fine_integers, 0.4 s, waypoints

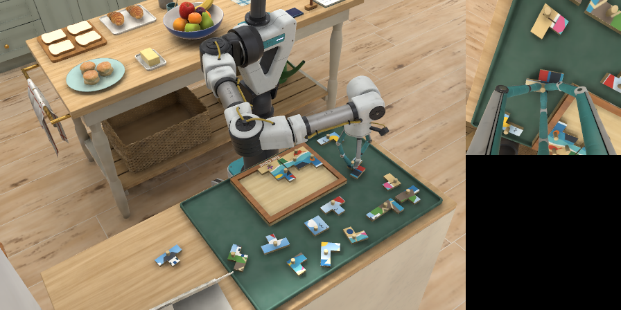R 518 22 31, 0 0 -100, -4 -100 0, 7, tips 0 -11 198, 8 5 198, -7 5 198. Base. Camera 1322 -860 1193, -64 35 -69, 53 84 -7
51801,2197,3119,31394,-611,-22,653,0,-1119,19829,752,470,19839,-742,498,19824,0,0,0

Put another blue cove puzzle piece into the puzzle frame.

50774,186,7591,31048,-4900,21,0,0,21,19462,-689,-386,19244,695,-373,19231,1,6,0
